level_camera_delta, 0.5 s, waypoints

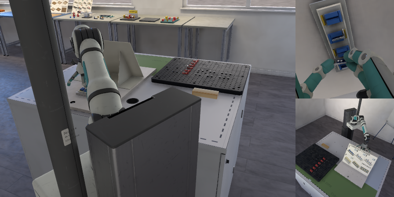R -335 568 1299, 7 99 13, 100 -7 0, 147, tips 0 -118 127, 9 -2 146, 5 8 147, -69 95 130, -24 -8 147. Base. Camera 624, -2 45 89, 100 4 0

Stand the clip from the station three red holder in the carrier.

R502514502499501502498t500500500i498502498m498497498r500500499l504501499 B500500500
